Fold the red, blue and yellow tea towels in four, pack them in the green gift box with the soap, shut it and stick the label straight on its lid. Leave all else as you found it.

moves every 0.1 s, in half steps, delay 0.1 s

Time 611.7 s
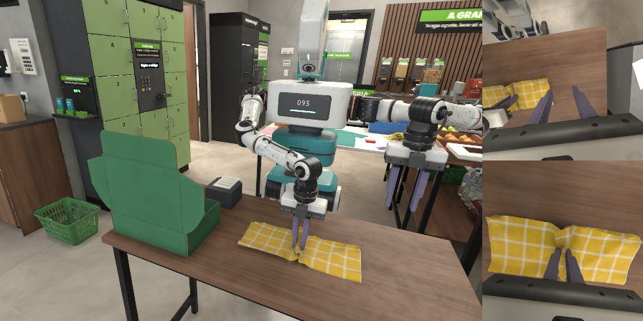C522 R549639418500600500592500461013e508564480 L613595407500600500592500461050e677539445

R500510500500500500495
hold
hold
hold
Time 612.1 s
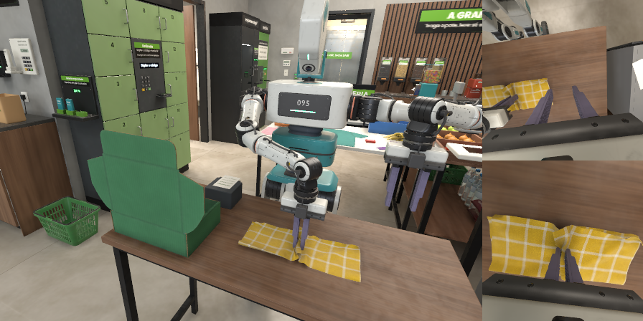C522 R549639418500600500592500461011e508564480 L613595407500600500592500461050e677539445

R498508501500500500494
hold
R500510500
hold
hold
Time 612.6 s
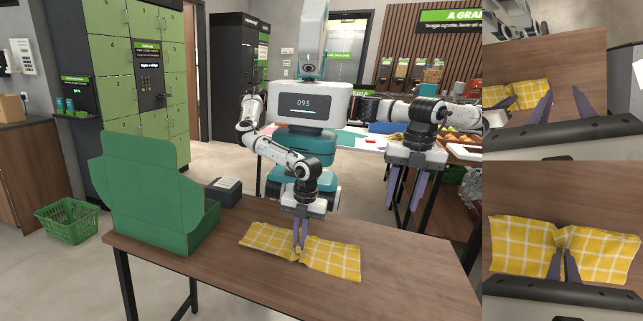C522 R549639418500600500592500461009e507564480 L613595407500600500592500461050e677539445

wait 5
R500502500
hold
R500500500
R500498500
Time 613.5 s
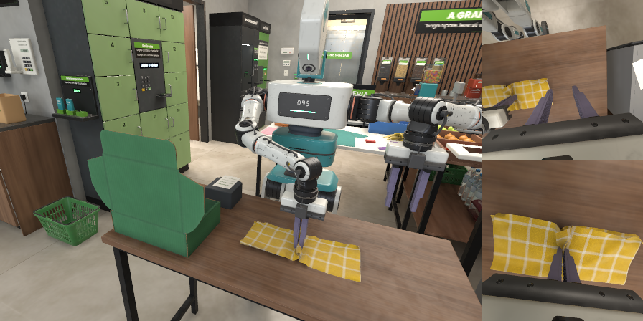C522 R548639418500600500592500461005e507564480 L613595407500600500592500461050e677539445

R500494500
R502490499502500499490
R500486500
R500482500
